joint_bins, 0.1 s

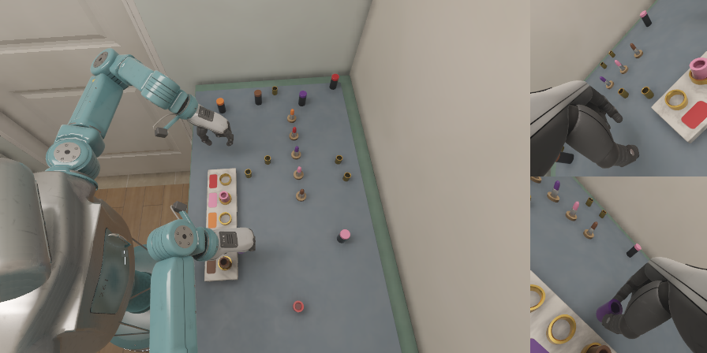R joints 121 12 -86 106 -111 91 -92, 519 29 87, 0 0 -100, 100 10 0, 9, tips 15 29 124, 15 62 125, 7 44 70. L joints 92 86 -50 133 82 -81 42, 463 333 92, 0 0 -100, -99 10 0, 26, tips 15 -18 124, 15 -75 125, 6 -43 74. Torso joints 149. Base. Camera 592 -129 799, 0 44 -90, 100 -5 -3

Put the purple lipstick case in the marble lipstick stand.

129 123 129 132 129 130 132 0 128 128 128 128 128 128 128 128 127 129 141 121 118 138 140 105 68 128 128 128 128 128 128 128 128 128 128 128 128 128
